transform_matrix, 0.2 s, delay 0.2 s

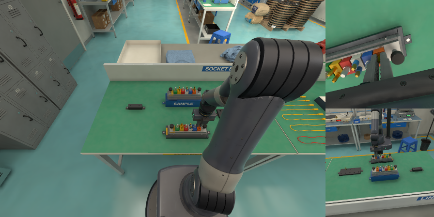R 391 -60 90, 0 0 -100, 0 -100 0, 6. Base. Head 0 52. Camera 15 153 713, 62 0 -78, 0 -100 0
matrix: 1.000 0.000 0.000 0.391 0.000 -1.000 0.002 -0.060 0.000 -0.002 -1.000 0.090; gripper: 0.006
base: 0.000 0.000 0.000
head: 0.001 0.900

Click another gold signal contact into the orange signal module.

matrix: 1.000 0.000 -0.004 0.392 0.000 -1.000 0.004 -0.060 -0.004 -0.004 -1.000 0.092; gripper: 0.000
